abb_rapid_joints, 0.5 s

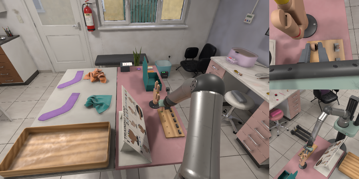R joints 25 50 14 96 12 2 -31, 701 -141 86, 57 0 -82, 1 -100 0, 18. Torso joints 570. Camera 18 142 794, 78 -7 -62, -9 -100 0
MoveAbsJ [25.0,50.1,14.0,95.5,11.9,1.8,-31.4], vmax, fine, tool0;
g_MoveTo 18.1;
Set_torso [570.1];

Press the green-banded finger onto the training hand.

MoveAbsJ [23.7,45.7,12.1,93.4,12.3,8.1,-29.9], vmax, fine, tool0;
g_MoveTo 0.0;
